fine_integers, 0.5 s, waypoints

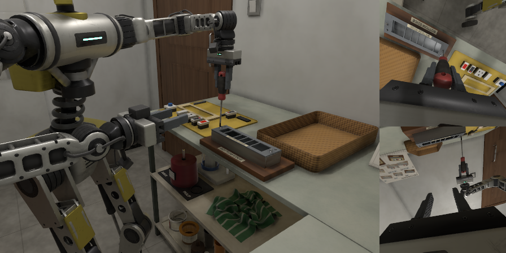R 358 -44 1028, 46 89 1, -89 46 0, 48. L 383 314 1025, -1 0 -100, -92 38 0, 33. Base. Camera 611 -598 1246, -34 86 -37, 93 36 -2
35794,-4396,102832,-8520,13909,8514,4822,38330,31413,102498,17433,-26031,-1,3264,0,0,0

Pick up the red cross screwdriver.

35817,-4384,102821,-8529,13949,8543,4822,38350,31551,102524,29135,-11577,53,2329,30,0,-2
